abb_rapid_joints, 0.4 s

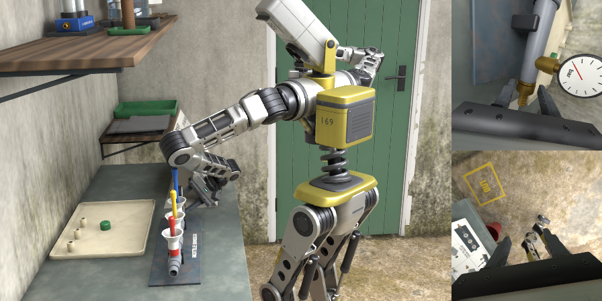R joints 110 69 -89 127 -72 101 106, 327 -261 1088, 0 0 -100, -72 -69 0, 66. L joints 53 63 -111 127 0 -105 47, 321 372 829, 50 66 -56, 36 43 83, 46. Torso joints 437. Base. Camera -946 1242 1529, 72 -62 -32, -66 -75 -3
T_ROB_R: MoveAbsJ [109.8,69.1,-88.8,126.5,-72.1,101.3,105.6], vmax, fine, tool0;
T_ROB_R: g_MoveTo 65.9;
T_ROB_L: MoveAbsJ [53.0,63.0,-111.3,127.4,0.3,-104.6,47.5], vmax, fine, tool0;
T_ROB_L: g_MoveTo 46.1;
Set_torso [436.7];
Set_base [0.0,0.0,0.0];

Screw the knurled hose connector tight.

T_ROB_L: MoveAbsJ [53.6,64.0,-110.4,127.8,2.7,-102.7,46.6], vmax, fine, tool0;
T_ROB_L: g_MoveTo 22.1;
